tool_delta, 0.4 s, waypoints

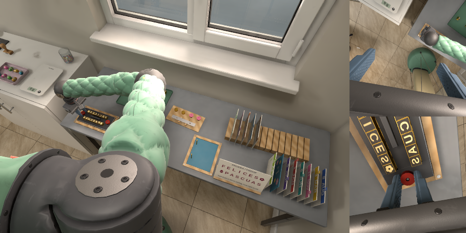R -565 987 640, 0 100 0, -47 0 -88, 23. L -716 368 683, 0 100 0, 100 0 -7, 110. Base. Camera 1783, -4 85 52, 100 4 0

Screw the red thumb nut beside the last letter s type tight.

R500501500500500544478 L500500500500500500500 B500500500
